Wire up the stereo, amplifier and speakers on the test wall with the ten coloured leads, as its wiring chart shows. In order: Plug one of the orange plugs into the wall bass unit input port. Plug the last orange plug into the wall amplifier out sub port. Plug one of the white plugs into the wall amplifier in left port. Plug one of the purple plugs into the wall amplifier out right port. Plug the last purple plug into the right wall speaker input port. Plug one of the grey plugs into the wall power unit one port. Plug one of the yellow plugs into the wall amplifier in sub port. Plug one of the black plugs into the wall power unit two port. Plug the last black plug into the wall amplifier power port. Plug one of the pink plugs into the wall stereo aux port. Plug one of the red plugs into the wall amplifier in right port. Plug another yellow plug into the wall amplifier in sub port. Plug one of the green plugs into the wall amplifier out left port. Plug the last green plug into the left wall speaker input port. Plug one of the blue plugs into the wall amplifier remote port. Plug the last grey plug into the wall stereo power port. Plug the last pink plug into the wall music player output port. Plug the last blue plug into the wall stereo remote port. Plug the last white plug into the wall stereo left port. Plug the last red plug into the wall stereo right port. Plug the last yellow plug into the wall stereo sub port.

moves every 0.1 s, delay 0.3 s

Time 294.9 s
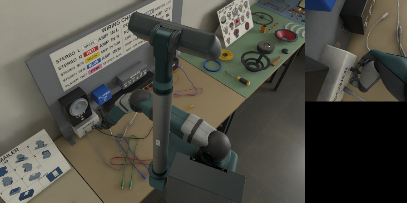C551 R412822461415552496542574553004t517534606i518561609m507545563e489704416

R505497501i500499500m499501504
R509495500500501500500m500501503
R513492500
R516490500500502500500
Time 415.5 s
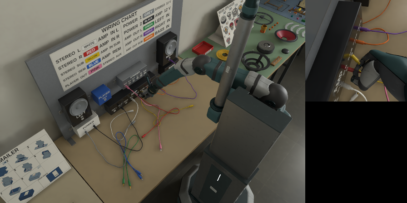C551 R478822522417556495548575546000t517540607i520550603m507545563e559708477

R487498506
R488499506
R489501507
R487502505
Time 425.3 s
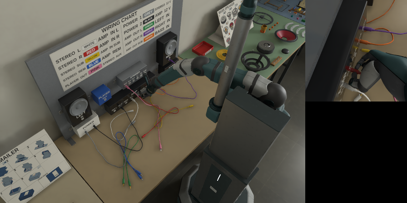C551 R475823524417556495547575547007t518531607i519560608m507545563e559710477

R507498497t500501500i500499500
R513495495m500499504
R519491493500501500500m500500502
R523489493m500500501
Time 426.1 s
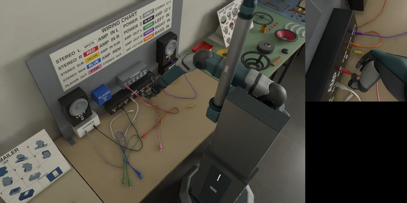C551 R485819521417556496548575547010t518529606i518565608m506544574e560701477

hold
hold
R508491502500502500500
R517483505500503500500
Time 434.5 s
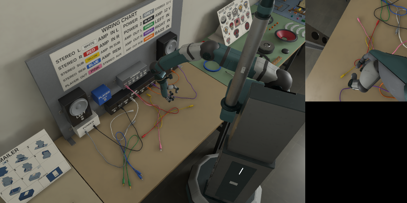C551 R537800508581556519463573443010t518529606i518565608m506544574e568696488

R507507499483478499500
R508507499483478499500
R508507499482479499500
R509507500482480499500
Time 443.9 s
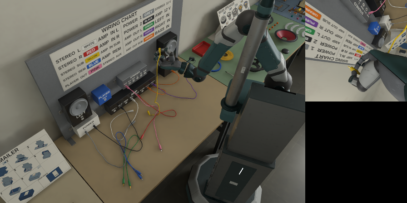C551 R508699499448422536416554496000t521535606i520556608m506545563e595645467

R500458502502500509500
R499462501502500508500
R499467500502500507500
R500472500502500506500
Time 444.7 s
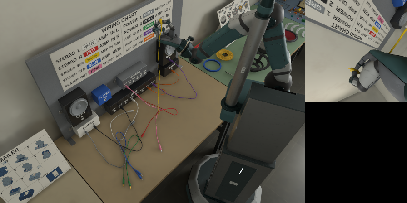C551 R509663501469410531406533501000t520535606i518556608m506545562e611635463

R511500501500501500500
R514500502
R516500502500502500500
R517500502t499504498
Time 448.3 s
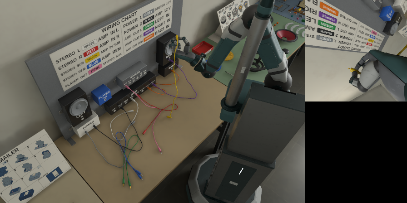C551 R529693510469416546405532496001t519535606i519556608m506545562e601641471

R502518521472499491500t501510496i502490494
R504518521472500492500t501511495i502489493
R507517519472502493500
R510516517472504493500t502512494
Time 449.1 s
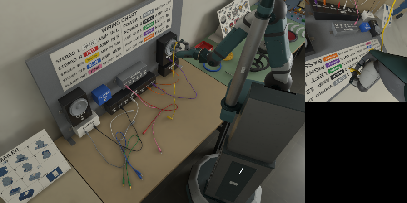C551 R531714528457482589413534465000t518535606i519556608m506545563e615634469

R518516510474511496500
R517517511475513500500
R514518512476514505500
R510518514478515509500t501509496i502490494
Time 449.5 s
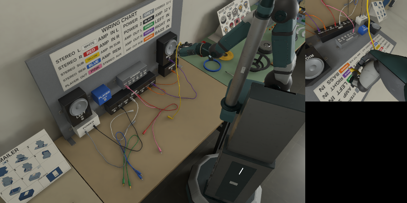C551 R539723534469522593410525464000t519535606i519556608m506545563e624631466

R508518516480516512500t500505498i501494496m500500499
R506517518482516514500t500504498
R505517518483516515500t499505497i501494497
R504518519483516516500
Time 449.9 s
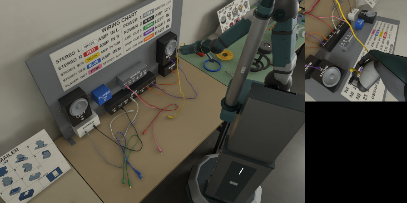C551 R545732539485551584402505479000t519535606i519556608m506545563e624631468

R504518520483517516500
R503518520483516516500
R503517521484516517500
R503518521484516517500
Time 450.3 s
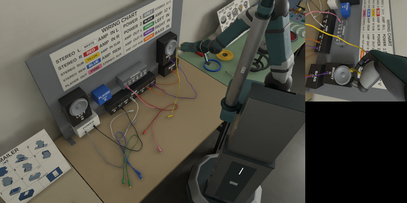C551 R547741546490570571402480506001t518535606i519556608m506545562e619634475

R503518521485516517500
R504519521485516518500
R504519520485516518500
R504519520485515518500
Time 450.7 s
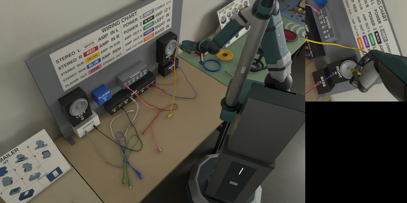C551 R548750555486583554415462536001t518535606i519556608m506545562e614639484

R503520517485515518500
R499520510484514518500
R495520502482513517500t500506498m500500501
R491519494480511516500
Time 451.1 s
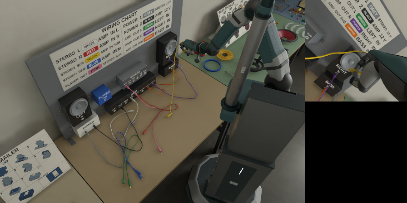C551 R549758563473588539439453564001t518535606i519556608m506545562e610646494

R488520488479511515500
R486520485478511514500
R485520484478511514500t501506497
R486520484478512513500t501507497i502493496
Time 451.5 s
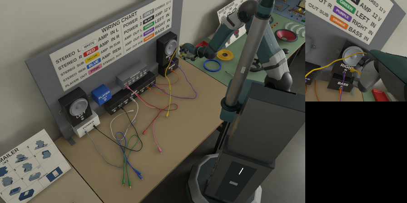C551 R545767562456588520464463586001t517535606i519556608m506545563e606652500

R485521484478513513500t501508496i502492495
R485521484478513512500t500507497i501493496
R485521483478514511500t501508496i501492495
R485522482478514511500t500505498i500494497
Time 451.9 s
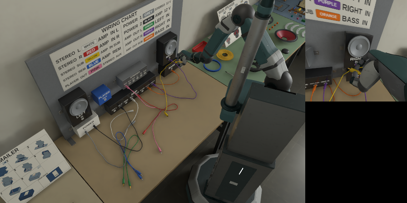C551 R538776554440580501486489598000t518535606i519556608m506545563e600657501

R485522482478515510500t500507497i501493496
R485522483478515509500t500506497
R484522482479516508500
R483523481478517507500i501494497
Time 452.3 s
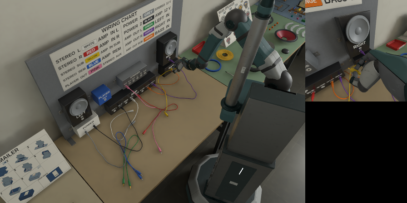C551 R530785546426567490507522597000t518535606i518556608m506545563e594664501

R481524480478517507500i502493496
R473528477479516506500
R466533475480514504500t501507497
R463534476483512502500t501508496i501491495
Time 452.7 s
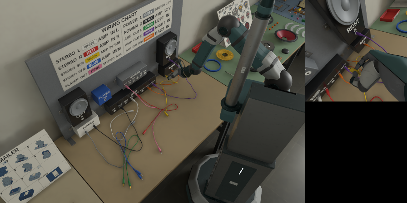C551 R522795538416554490525554580000t518535606i518556608m506545563e586670499

R463531478485511502500t501510495i501490494
R466528480487510501500t501511494i501489493
R469525484490508501500t501512494i501488493
R473520493493507500500
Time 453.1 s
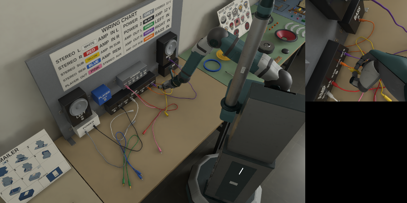C551 R507809528412546494536575556000t518535606i520556608m506545563e576682494

R476516501495505500500
R481511508498503500500
R486507512499502500500
R491504510t501511494i499489493
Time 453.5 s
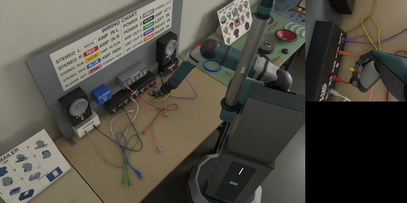C551 R494819523411545499541582540000t518535607i521556609m506545563e569696490

R494503507t501507496i499492495m500500499
R496501504t500506497i498494496
R498501502t501507497i499493496
Rt500506497
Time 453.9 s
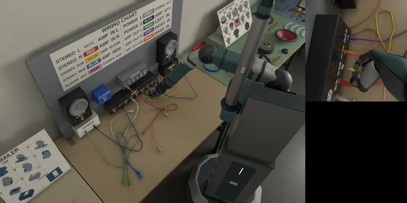C551 R488823527411545500542583537000t518535607i522556609m506545563e568703490

R500500500
hold
hold
hold
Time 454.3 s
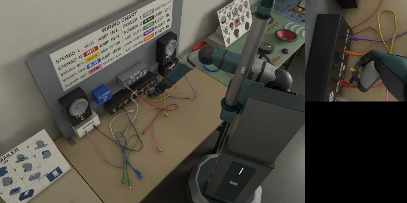C551 R487823528411545501542583537000t518535607i520556609m506545562e568705491

R499500500500499499500
R499499501500496495500
R499498501500493492500i500493496m500500501
R499497502500492490500t501508496i501492495
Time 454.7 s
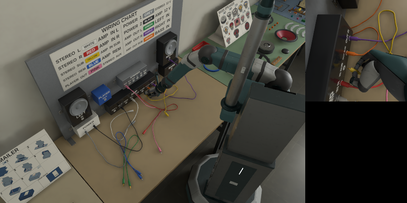C551 R487823528411545501542583537000t518535607i520556609m506545562e568705491

R498498502500492491500t501509496i501491495
R497499503500495494500t501510495i502490494
R495499503t501511494i501489493
R494499503t501512493i501488492
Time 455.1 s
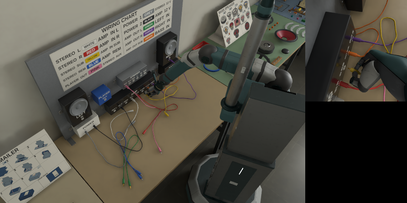C551 R487823529417556492548577542000t518535606i519556608m506545563e569705491

R494500503
R495499504
R495498504i498488493
R495498502501503504500
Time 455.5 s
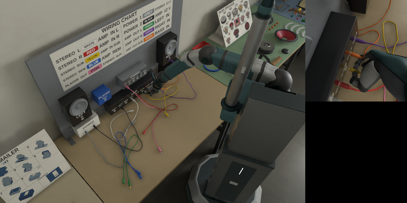C551 R487823530419558490550576542000t517535607i523556609m506545563e569706492

R496499501501506508500
R497500499500508510500
R497500499500508510500
R497500499500505506500
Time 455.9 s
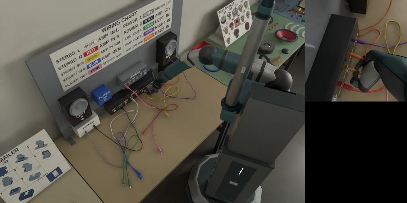C551 R486822532417555494548578541000t516536606i518556608m506545563e569707492

hold
hold
R499500499
R501500498
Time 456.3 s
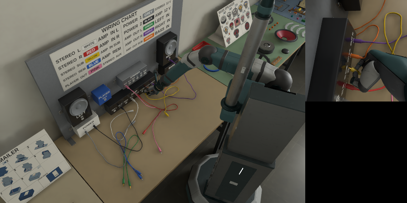C551 R485822532411546502543583536000t517536606i519556608m506545563e569706492

R502500496500500500500
R503500495t502509496i502491495m500500499
R504499495t501506498i501494497
R503499496
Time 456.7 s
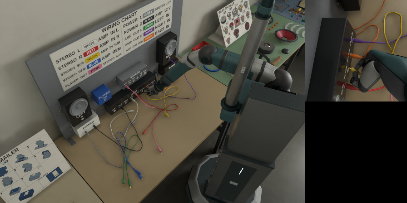C551 R486822531411546502543583536000t517536606i519556608m506545563e569706492

R502500497500500500500
Rt501506497
hold
hold
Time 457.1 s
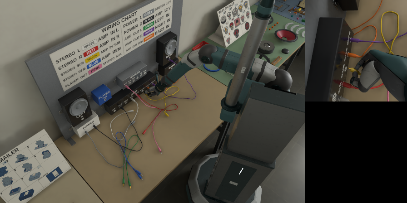C551 R487822530411545501543583536000t517535607i518556609m506545562e569704491

hold
R497503499502498502500
R495505499504496504500
R495503500503497503500
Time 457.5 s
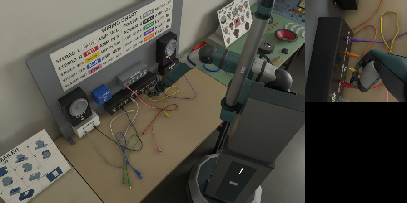C551 R487822529411545501543583536000t517535607i518556609m506545562e569704491

R496500502
R498500503
R499500503500500500500
R498499503
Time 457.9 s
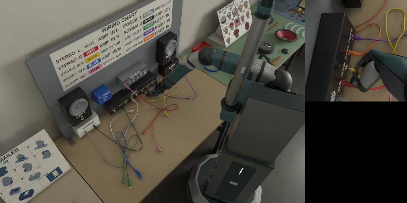C551 R485823529409542500538583541000t517535607i518556609m506545562e568707491

R498499503
R499499503
R500497503501500500500t502507497i502492496m500500501
R501497504t502508496i502491495
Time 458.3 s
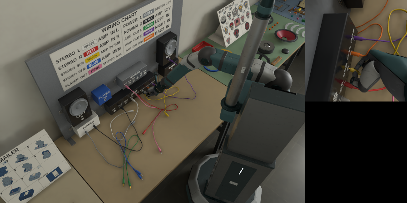C551 R484823531409542500539583541000t517535606i518556609m506545562e568708491

R501497504t502510495i502490494
R500497503t502511494i502489493
Rt502512494i502488492
hold
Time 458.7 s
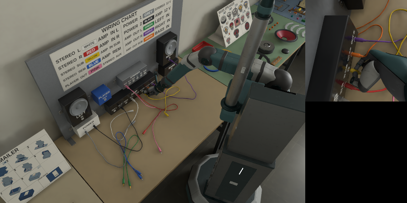C551 R485823532409542500539582542000t517535606i519556609m506545563e569708492

hold
hold
hold
R499498501
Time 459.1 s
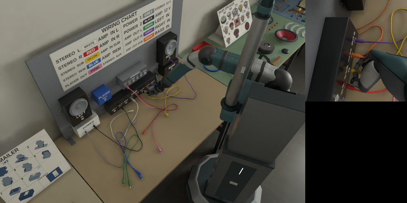C551 R485822532409542500539582542000t516536606i519557609m506545563e569707492

R498497500t504517490i504482488
R496496501t504521487i505479485
R494496503i505479484
R493496505
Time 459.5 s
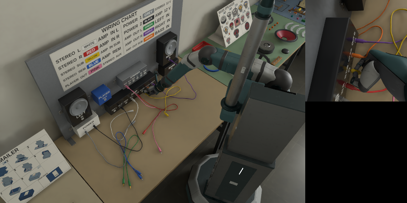C551 R485822532409542500539582542000t516536606i518556609m506545563e569707492

R493496506
R493497506
R492498505
R491497504
